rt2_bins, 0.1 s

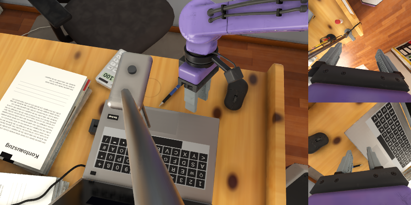R 368 -584 143, 16 31 -94, 94 26 24, 40. L 515 -91 348, 0 0 -100, 0 100 0, 94. Camera 594 -416 712, -22 -36 -91, -83 56 -2

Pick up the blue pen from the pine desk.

0 127 119 119 134 130 105 145 128 128 128 128 128 128 0
